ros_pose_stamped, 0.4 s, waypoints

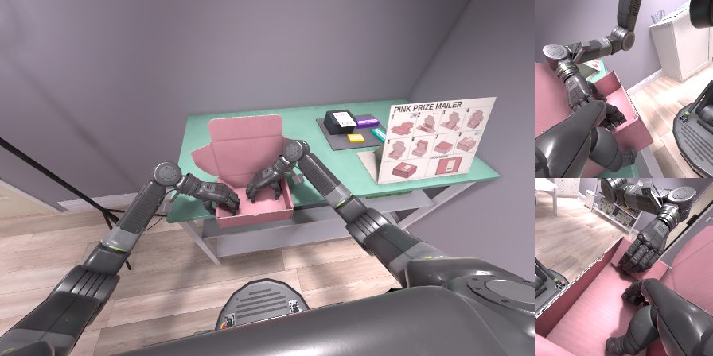R 430 -67 817, -14 2 -99, 3 100 2, 72, tips 17 2 124, 21 89 126, 5 89 124, -12 91 121, -28 92 108. L 388 80 832, -16 -14 -98, 5 99 -15, 43, tips 15 -20 124, 21 -77 125, 4 -78 125, -12 -79 122, -28 -76 109. Base. Head -10 50. Camera 79 -12 1390, 61 -11 -78, -17 -98 1
right_pose: {position: {x: 0.4298, y: -0.0666, z: 0.8171}, orientation: {x: -0.012, y: -0.998, z: -0.009, w: 0.069}}
right_gripper: {position: 0.0718}
right_thumb: {thumb_x: 0.0167, thumb_y: 0.0020, thumb_z: 0.1241}
right_index: {index_x: 0.0210, index_y: 0.0890, index_z: 0.1256}
right_middle: {middle_x: 0.0050, middle_y: 0.0887, middle_z: 0.1238}
right_ring: {ring_x: -0.0124, ring_y: 0.0909, ring_z: 0.1214}
right_little: {little_x: -0.0280, little_y: 0.0921, little_z: 0.1082}
left_pose: {position: {x: 0.3875, y: 0.0796, z: 0.8316}, orientation: {x: -0.032, y: -0.994, z: 0.072, w: 0.076}}
left_gripper: {position: 0.0430}
left_thumb: {thumb_x: 0.0150, thumb_y: -0.0195, thumb_z: 0.1242}
left_index: {index_x: 0.0210, index_y: -0.0769, index_z: 0.1253}
left_middle: {middle_x: 0.0039, middle_y: -0.0783, middle_z: 0.1252}
left_ring: {ring_x: -0.0124, ring_y: -0.0794, ring_z: 0.1217}
left_little: {little_x: -0.0277, little_y: -0.0762, little_z: 0.1088}
base: {forward: 0.0000, left: 0.0000, turn_left: 0.000}
head: {pan: -0.174, tilt: 0.874}

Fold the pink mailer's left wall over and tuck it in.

right_pose: {position: {x: 0.4269, y: -0.0691, z: 0.8031}, orientation: {x: -0.012, y: -0.997, z: -0.005, w: 0.078}}
right_gripper: {position: 0.0693}
right_thumb: {thumb_x: 0.0146, thumb_y: 0.0049, thumb_z: 0.1244}
right_index: {index_x: 0.0210, index_y: 0.0892, index_z: 0.1256}
right_middle: {middle_x: 0.0044, middle_y: 0.0887, middle_z: 0.1249}
right_ring: {ring_x: -0.0124, ring_y: 0.0910, ring_z: 0.1214}
right_little: {little_x: -0.0279, little_y: 0.0921, little_z: 0.1083}
left_pose: {position: {x: 0.3869, y: 0.0823, z: 0.8246}, orientation: {x: -0.031, y: -0.993, z: 0.053, w: 0.100}}
left_gripper: {position: 0.0188}
left_thumb: {thumb_x: 0.0152, thumb_y: -0.0314, thumb_z: 0.1222}
left_index: {index_x: 0.0209, index_y: -0.0686, index_z: 0.1243}
left_middle: {middle_x: 0.0039, middle_y: -0.0715, middle_z: 0.1242}
left_ring: {ring_x: -0.0124, ring_y: -0.0769, ring_z: 0.1218}
left_little: {little_x: -0.0277, little_y: -0.0718, little_z: 0.1088}
base: {forward: 0.0001, left: 0.0001, turn_left: 0.000}
